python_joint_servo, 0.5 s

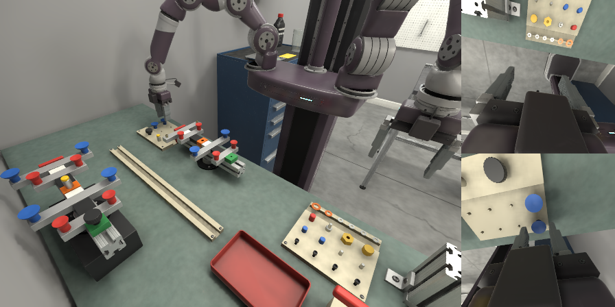R joints 41 43 30 80 0 28 -42, 381 -470 47, 0 0 -100, 1 -100 0, 43. L joints 35 5 27 112 0 36 -34, 320 370 219, 0 1 -100, 0 -100 -1, 94. Torso joints 741. Base. Camera 837 317 501, -61 -51 -61, -66 75 3
right.servo_j([0.722, 0.751, 0.515, 1.394, 0.002, 0.482, -0.734])
right.gripper.move(0.043)
left.servo_j([0.607, 0.082, 0.469, 1.952, -0.007, 0.632, -0.602])
left.gripper.move(0.094)
torso.move(0.741)
base.move(0.000, 0.000, 0.000)

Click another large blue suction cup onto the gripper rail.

right.servo_j([0.725, 0.800, 0.525, 1.365, 0.003, 0.451, -0.738])
